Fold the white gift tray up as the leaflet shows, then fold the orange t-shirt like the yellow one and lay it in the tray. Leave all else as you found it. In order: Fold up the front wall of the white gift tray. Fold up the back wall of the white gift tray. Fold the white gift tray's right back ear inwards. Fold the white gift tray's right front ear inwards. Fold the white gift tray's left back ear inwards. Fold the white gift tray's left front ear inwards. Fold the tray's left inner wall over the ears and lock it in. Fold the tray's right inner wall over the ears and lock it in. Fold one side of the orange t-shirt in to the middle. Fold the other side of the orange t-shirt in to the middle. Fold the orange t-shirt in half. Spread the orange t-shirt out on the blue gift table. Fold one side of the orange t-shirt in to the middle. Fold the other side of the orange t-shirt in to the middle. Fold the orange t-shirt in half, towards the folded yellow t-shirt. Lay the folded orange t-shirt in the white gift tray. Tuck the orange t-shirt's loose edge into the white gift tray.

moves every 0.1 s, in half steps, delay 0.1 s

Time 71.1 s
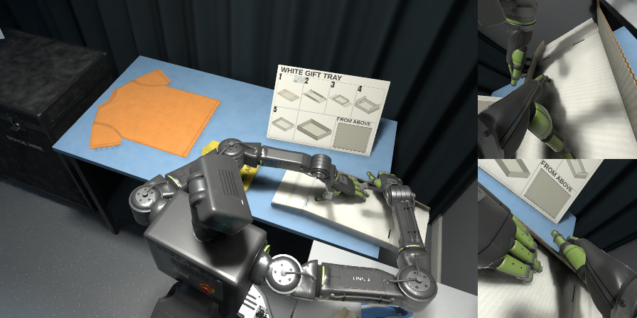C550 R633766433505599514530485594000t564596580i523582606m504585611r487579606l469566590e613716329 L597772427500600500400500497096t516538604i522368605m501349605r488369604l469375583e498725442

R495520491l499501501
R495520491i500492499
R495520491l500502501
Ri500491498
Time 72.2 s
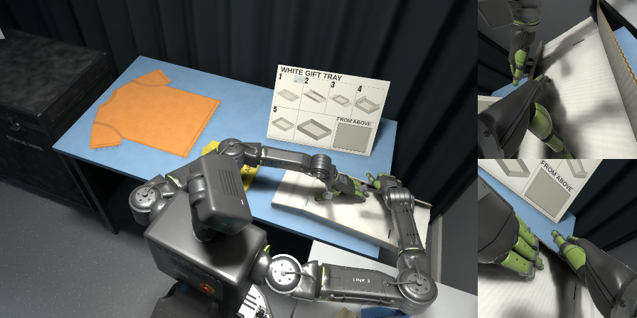C550 R633767432505599515531484594000t564596580i523583605m505585611r487579605l468568591e612717328 L597772427500600500400500497096t516538604i522368605m501349605r488369604l469375583e498725442

hold
Rm500497501
Ri500488497
hold
Ri500488497
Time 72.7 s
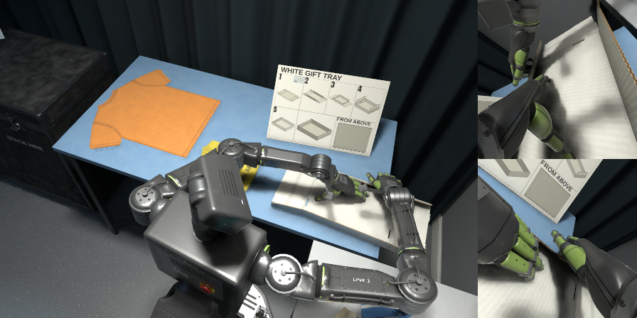C550 R633767433505599515531484594000t564596580i523582605m505585611r487579605l468568591e613717328 L597772427500600500400500497096t516538604i522368605m501349605r488369604l469375583e498725442

Ri500488497m500497500
hold
R498514495i500488497
R499508497495500502500
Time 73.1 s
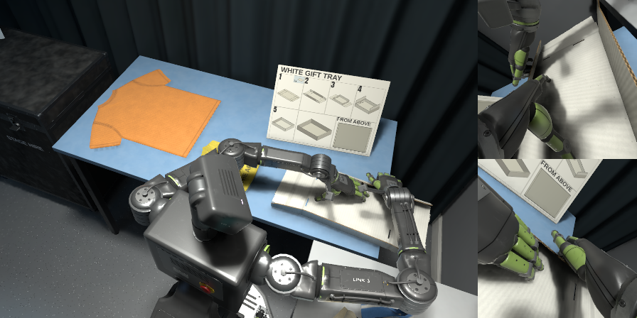C550 R633767433505599515531484594000t564596580i523581605m505584611r487579605l468568591e613717328 L597772427500600500400500497096t516538604i522368605m501349605r488369604l469375583e498725442

R505498504496502503500i500488497
R510490511
R514490518499500502500m500501500e501488521
R516494523499500502500i499497499m500502500e502488525
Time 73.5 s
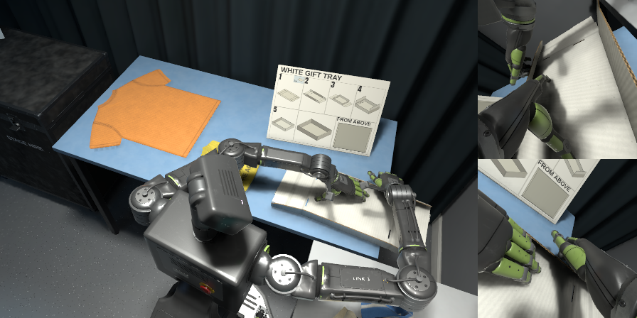C550 R634765434504599514532485594000t564596580i524574603m505582611r487579605l468568591e613716330 L597772427500600500400500497096t516538604i522368605m501349605r487369604l469375583e498725442

R520498529499502502500i499498500e502492534
R523502531501500503500i499500501e502496534
R527502532501500503500i500501502m500501500
R530502534500504500500i500504502
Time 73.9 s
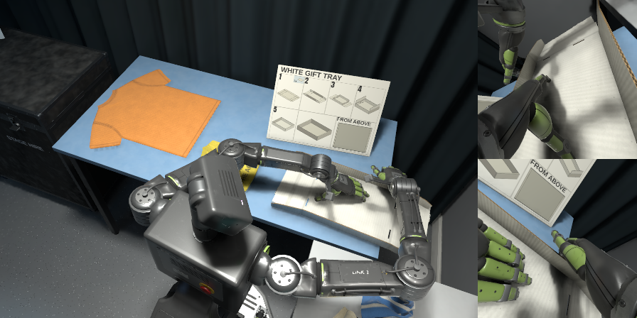C550 R637764439502599514532486594000t564596580i523572603m505583611r487579605l468568591e613714337 L597772427500600500400500497096t516538604i522367605m501349605r487369604l469375583e498725442

R529500523498504499500i500507501
R529494505498504499500i500507501
R529480489496506498500
R528468478494508499500
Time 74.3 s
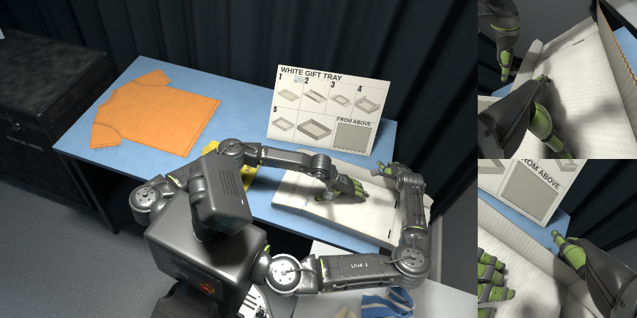C550 R644763443502599514535487593000t564596580i523578605m505584611r487579605l468568591e613714343 L597772427500600500400500497096t516538604i522368605m501349605r487369604l469375583e498725442

R525458465494508499500
R521454459492508498500
R516460466494506499500
R509474476496504500500
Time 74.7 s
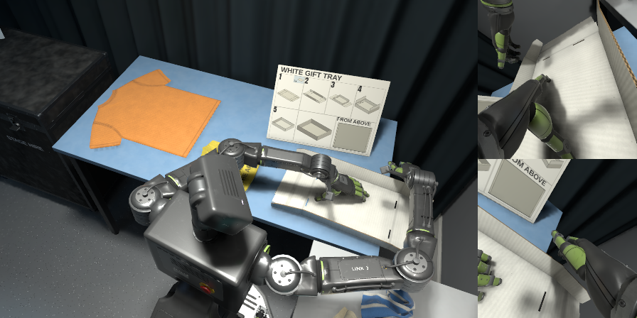C550 R649755436503600509540491591000t564596580i523580605m505584611r487579605l468568591e613712339 L597772427500600500400500497096t516538604i522368605m501349605r487369604l469375583e498725442

R505490489496502500500
R503498499
hold
hold
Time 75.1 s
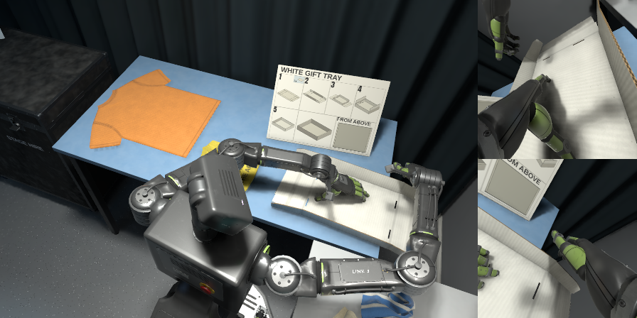C550 R651751432503600506542493591000t564596580i523580605m505584611r487579605l468568591e613711337 L597772427500600500400500497096t516538604i522368605m501349605r487369604l469375583e498725442

hold
hold
R500502504
R499502506
R500502504
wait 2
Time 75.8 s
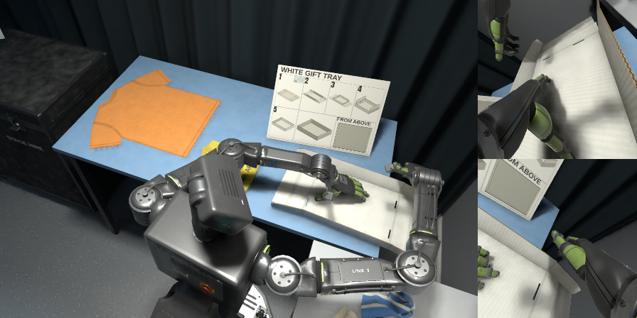C550 R651751432503600506542493591000t564596580i523580605m505584611r487579605l468568591e613711338 L597772427500600500400500497096t516538604i522368605m501349605r487369604l469375583e498725442

Rt502497502i500501502
Rt510480514i500506511m500503503r500501502l500501500
Rt506447533i499516518m500509509r500507509l501506506
Rt479420541i499522514m499515511r501518514l502518513
Rt444414529i498515507m499514509r501520512l502533509
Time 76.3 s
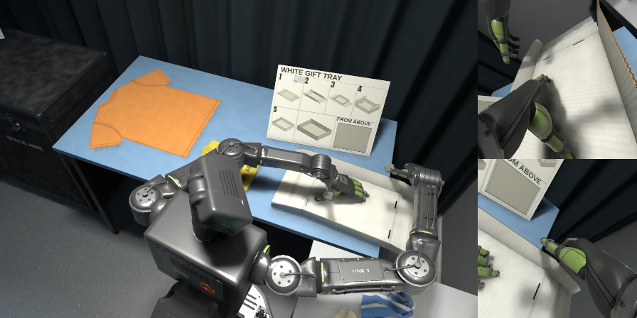C550 R651751432503600506542493591015t574562603i522594621m505591618r487584612l469573596e613711338 L597772427500600500400500497096t516538604i522368605m501349605r487369604l469375583e498725442

Rt451446513r501516506l503528503
Rt472470499i499502500m500506502l502516498
Rt488489497m500504501r500505501l501503500
Rt492494498r500504500l501500500
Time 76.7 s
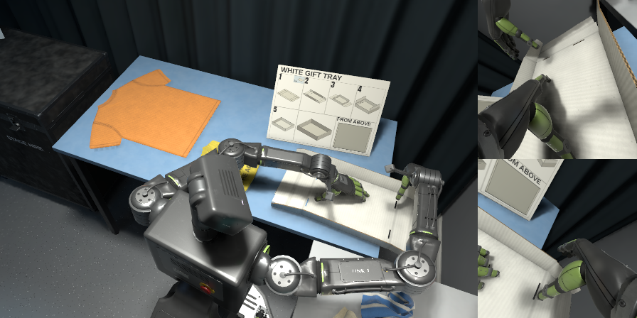C550 R651751432503600506542493591096t522491624i521605624m504604625r488604621l471605602e613711338 L597772427500600500400500497096t516538604i522368605m501349605r487369604l469375583e498725442

R502500501r500502500l501500500
R511500494
R523502484499502502500
R539504469497504501500
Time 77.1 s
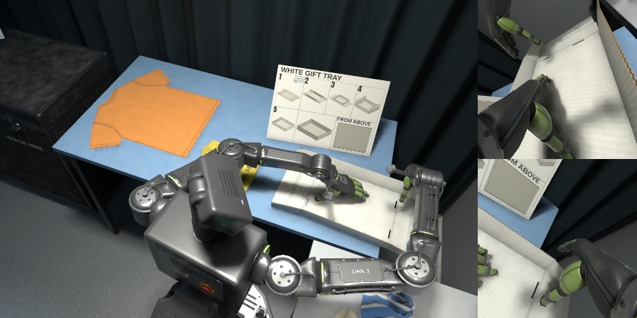C550 R652751431503600506542493590096t515488623i521605624m504606625r488607622l472605602e613711337 L597772427500600500400500497096t516538604i522368605m501349605r487369604l469375583e498725442

R549504461497506501500e501502489
R549504461496506503500e499498493
R540508470496506503500
R530520483495506502500
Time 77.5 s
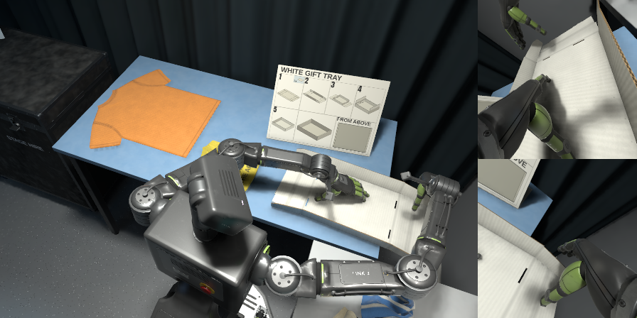C550 R662752422502600504546496589096t515488623i521605624m504606625r488607622l472605602e613711335 L597772427500600500400500497096t516538604i522368605m501349605r487369604l469375583e498725442

R521530492495506502500
R514536498495504502500
R506532496496504500500
R493520486
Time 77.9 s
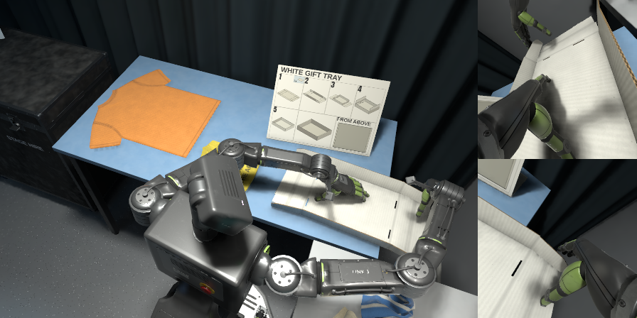C550 R666759420500600501549499587096t515488623i521605624m504606625r488607622l472605602e613713337 L597772427500600500400500497096t516538604i522367605m501349605r487369604l469375583e498726442

R484506473
R475500464
R468498465
R465494470499500502500
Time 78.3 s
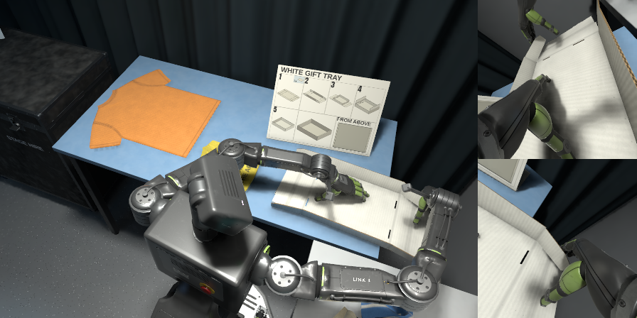C550 R662760413501600500550499587096t515488623i521606624m504606625r488607622l472605602e612715329 L597772427500600500400500497096t516538604i522368605m501349605r487369604l469375583e498726442

R460492477
R455494483i501500500
R451494490
R453496502499502502500
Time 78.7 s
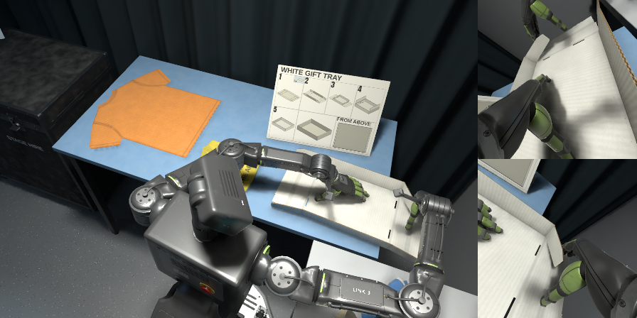C550 R653758408501600500550500586096t515488623i521605624m504606625r488607622l472605602e611717319 L597772427500600500400500497096t516538604i522367605m501349605r487369604l469375583e498726442

R453498511499504502500
R455500516500506500500
R456500519500510500500
R460502523499510502500i500502499e502490510
